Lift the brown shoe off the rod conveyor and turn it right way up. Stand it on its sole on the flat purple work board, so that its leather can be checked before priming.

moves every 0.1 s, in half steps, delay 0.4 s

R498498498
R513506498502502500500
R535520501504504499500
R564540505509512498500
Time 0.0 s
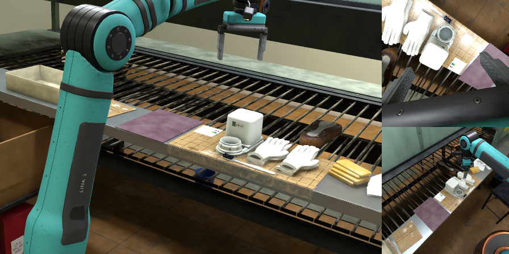C520 R539578610500600500403500476110

R587556511517522497500
R603568514523532496500
R609572515527538495500
R609570517530540494500
R608572519530540494500
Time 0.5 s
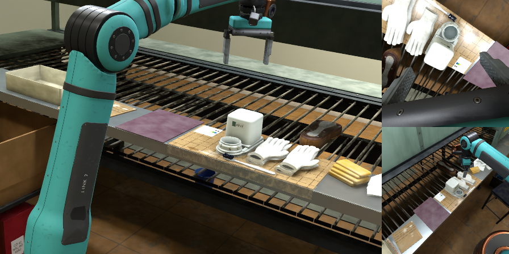C520 R546582611501600503402501480110

R608574523530540494500
R605574525530540494500
R600574528532540494500
R598574530532540494500
R593578533532540494500
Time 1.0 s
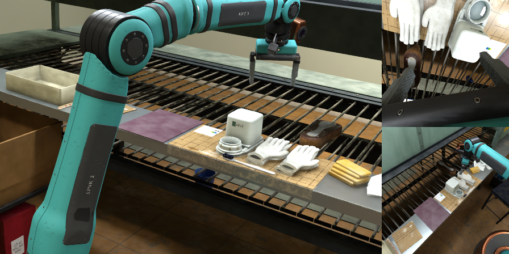C520 R568597615506598520400505506110

R591578536530540494500
R585584543528538493500
R582588551525534495500
R569588552519524496500
R553580549
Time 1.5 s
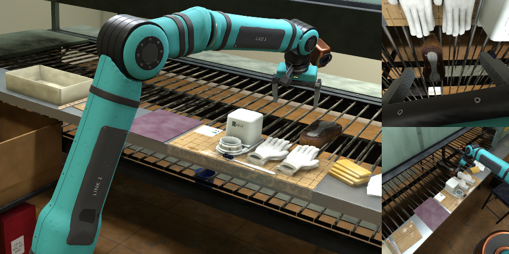C520 R588613622517591537406503535110

R535558538505506497500
hold
hold
hold
hold
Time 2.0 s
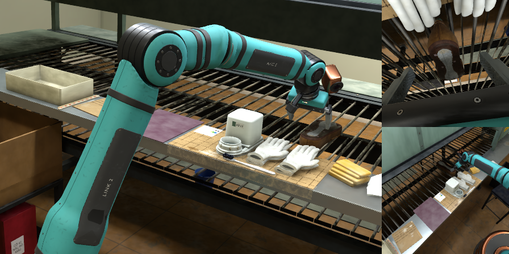C520 R603631632527585545414500552110

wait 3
R498494498
R497494495
hold
hold
R498496498
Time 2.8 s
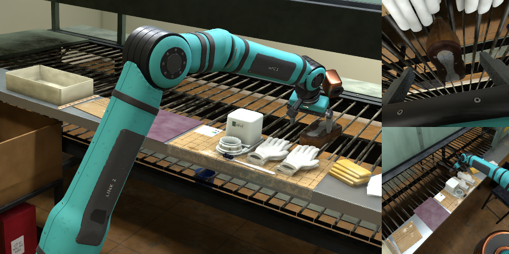C520 R604634634528585545415500552110

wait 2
R504514503
R508532510
R515552517
R518562524
R519564526500500500500
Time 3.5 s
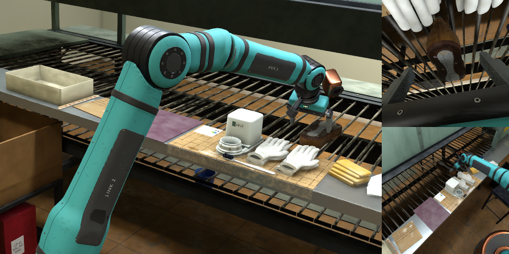C520 R604633634528585545415500552110

R519562528
R517552526
R514540521
R508522512500500500500
R503510505
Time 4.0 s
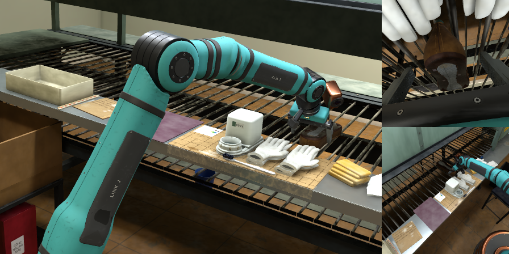C520 R607644638528585545415500552110

hold
R498496498500500500460
R498496498500500500460
R498496498500500500460
R498496498500500500460
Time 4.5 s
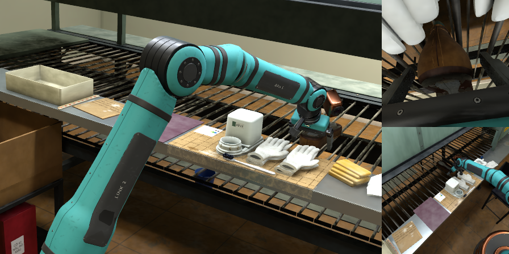C520 R610652642528585545415500552110

R500496498500500500460
R500496498500500500490
R500494498500500500490
R500484498500500500490
R502470500
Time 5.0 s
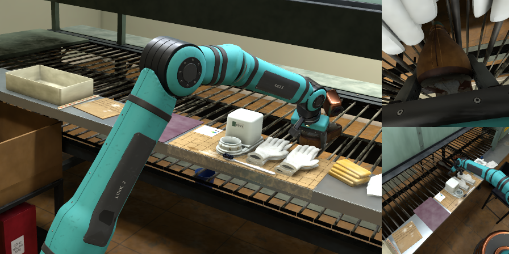C520 R610652642527585545415500552071

R504448503
R507422507
R507388507
R505384505
R505384507
R503382505
R502386502
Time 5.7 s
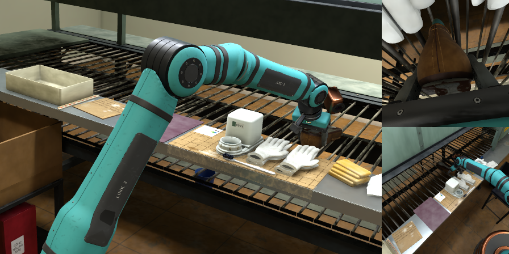C520 R610647643526586544414500551070

R500396500
R500426500
R500456500
hold
R498490498
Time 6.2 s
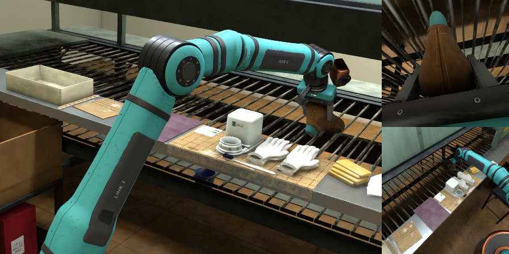C520 R611627644526586543415500552070

hold
hold
hold
R491486504506494491500
R482480511507486483500
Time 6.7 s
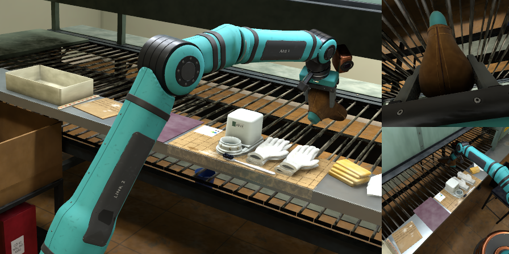C520 R611617644527586544415500552070

R467472520509476473500
R456466526509470467500
R449464531505468462500
R442466533501466462500
R438466537498466461500
R433468538494466460500
